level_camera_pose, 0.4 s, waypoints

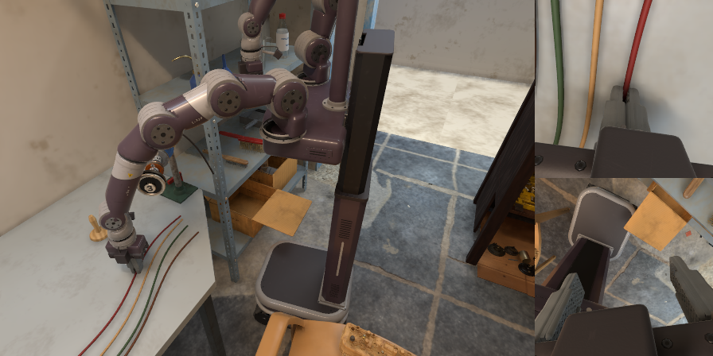R -61 460 1058, 0 100 0, -29 0 96, 94. L -415 787 575, -1 100 0, -100 -1 4, 5. Base. Camera 1599, -2 62 78, 100 3 0
R485615515500600500471500596094 L396697394499600500400499504005 B500500500

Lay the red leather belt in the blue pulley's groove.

R485615515500600500473500596094 L396691394500600500400500504000 B500500499
